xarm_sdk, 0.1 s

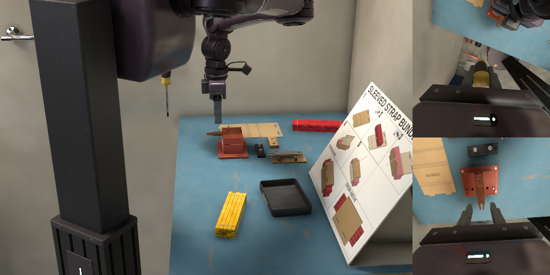R 440 18 114, 0 0 -100, -82 -57 0, 41. L 379 158 268, 0 0 -100, -64 -77 0, 29. Base. Camera -843 -795 707, 76 51 -40, 55 -84 -2
right.set_servo_cartesian([439.9, 17.8, 114.1, -179.9, -0.3, -55.5])
right.set_gripper_position(319)
left.set_servo_cartesian([379.1, 157.7, 267.7, 179.9, 0.0, -39.6])
left.set_gripper_position(223)
base.move(0.0, 0.0, 0.0)

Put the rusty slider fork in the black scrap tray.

right.set_servo_cartesian([440.1, 17.6, 109.8, -179.9, -0.3, -55.4])
left.set_servo_cartesian([379.0, 157.8, 267.9, 179.9, 0.0, -39.6])
left.set_gripper_position(0)
base.move(0.1, 0.0, 0.0)
